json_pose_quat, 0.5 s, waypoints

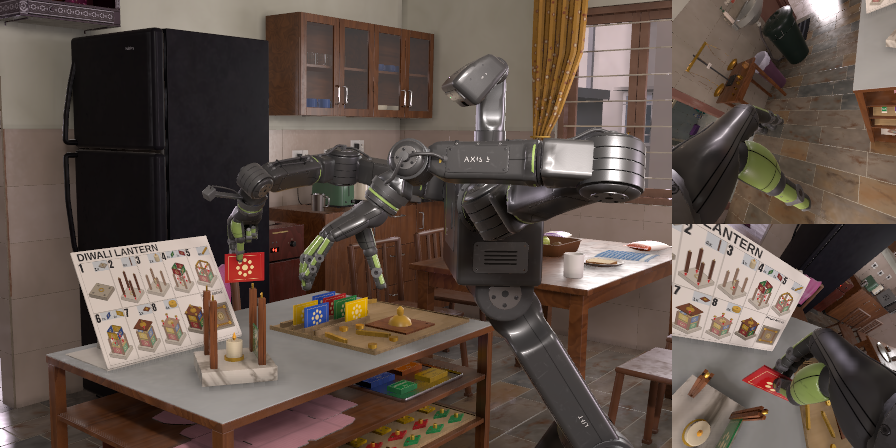R 584 -200 264, 1 -6 -100, 39 -92 6, 0, tips 14 39 124, 24 52 126, 6 54 125, -10 42 56, -22 42 51. L 314 400 325, 0 0 -100, -100 0 0, 96, tips 15 12 123, 21 -106 124, 4 -106 125, -13 -107 122, -28 -104 102. Base. Camera 285 1632 574, 3 -99 -12, -100 -4 1
{"right": {"position": [0.584, -0.200, 0.264], "rotation": [0.032, 0.979, 0.200, -0.003], "gripper": 0.000, "thumb": [0.014, 0.039, 0.124], "index": [0.024, 0.052, 0.126], "middle": [0.006, 0.054, 0.125], "ring": [-0.010, 0.042, 0.056], "little": [-0.022, 0.042, 0.051]}, "left": {"position": [0.314, 0.400, 0.325], "rotation": [0.001, -0.707, 0.707, -0.002], "gripper": 0.096, "thumb": [0.015, 0.012, 0.123], "index": [0.021, -0.106, 0.124], "middle": [0.004, -0.106, 0.125], "ring": [-0.013, -0.107, 0.122], "little": [-0.028, -0.104, 0.102]}, "base": [0.000, 0.000, 0.000]}

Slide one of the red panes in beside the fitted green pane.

{"right": {"position": [0.616, -0.159, 0.271], "rotation": [0.037, 0.986, 0.161, -0.001], "thumb": [0.016, 0.049, 0.121], "index": [0.023, 0.048, 0.124], "middle": [0.006, 0.050, 0.123], "ring": [-0.011, 0.044, 0.055], "little": [-0.021, 0.041, 0.051]}, "left": {"rotation": [0.001, -0.707, 0.707, -0.003]}}
